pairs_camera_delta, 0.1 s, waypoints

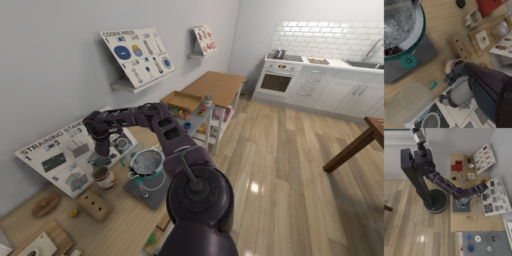R -381 114 635, 1 26 96, -27 93 -25, 28, tips 13 19 104, 20 59 105, 5 60 105, -8 33 55, -18 33 50. Base. Head -77 40. Camera 1471, 0 -76 -65

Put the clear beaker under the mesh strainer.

position x=+11 y=+16 z=+10 rotation rx=+0.4 ry=-1.8 rz=-6.3 grip=-1 thumb thumb_x=+0 thumb_y=+0 thumb_z=+0 ring ring_x=+0 ring_y=+0 ring_z=+0 little little_x=+0 little_y=+0 little_z=-2 | base forward=+0 left=+0 turn_left=+0.0
